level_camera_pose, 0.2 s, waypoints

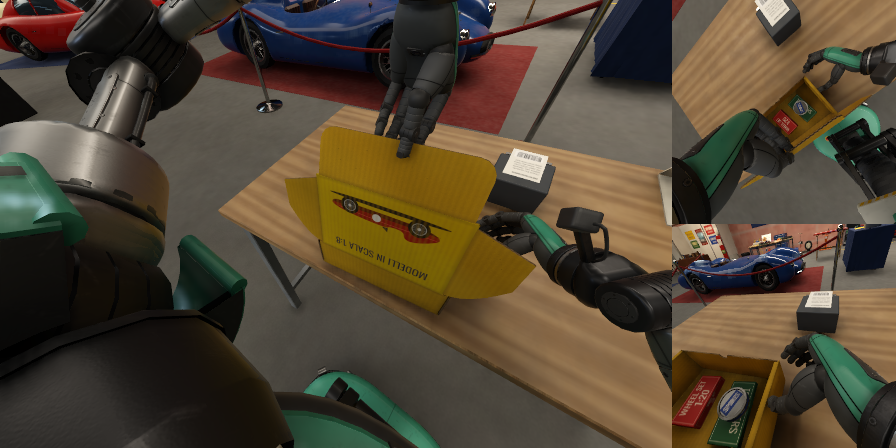R 230 392 265, -59 70 40, 57 0 82, 62, tips 13 8 124, 21 86 125, 4 85 125, -12 87 122, -27 88 109. L 71 178 260, -37 77 -53, -44 -64 -63, 0, tips 15 -37 124, 21 -50 125, 3 -49 125, -12 -47 121, -28 -48 109. Base. Head 38 43. Camera 1260, -8 77 64, 100 10 0
R557598316441570540557500582062t500500500i500500500m500500500r500500500l500500500 L518544315463577447456436437000t500500500i500500500m500500500r500500500l500500500 B500500500 E500500

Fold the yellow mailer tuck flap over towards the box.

R557598316441570541557500582062t501500500m499501501 L520547319459569441461428443000t505461479i498521489m502509496r501505497
